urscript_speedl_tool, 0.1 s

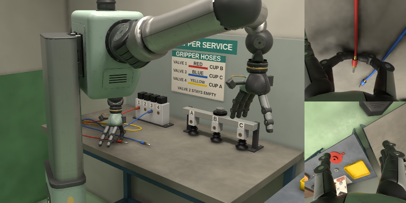R 305 334 1057, 0 100 0, -37 0 93, 126, tips 0 -75 145, 23 74 147, 0 74 147, -23 74 147. L -169 645 1670, 2 99 -13, 49 10 86, 9, tips 0 15 127, 23 -102 129, 0 -12 131, -23 -102 129. Base. Camera 645, 0 25 97, 100 0 0

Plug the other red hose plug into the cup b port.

speedl(in_tool([0.000, 0.000, 0.000, 0.00, 0.00, 0.00]), a=5) # right
rq_move(0) # right
set_thumb([0.000, 0.000, 0.000]) # right
set_index([0.000, 0.000, 0.000]) # right
set_middle([0.000, 0.000, 0.000]) # right
set_ring([0.000, 0.000, 0.000]) # right
speedl(in_tool([0.000, 0.000, 0.000, 0.00, 0.00, 0.00]), a=5) # left
rq_move(249) # left
set_thumb([0.000, -0.011, 0.002]) # left
set_index([0.000, 0.000, 0.000]) # left
set_middle([0.000, 0.014, 0.000]) # left
set_ring([0.000, 0.000, 0.000]) # left
set_base([0.000, 0.000, 0.00])
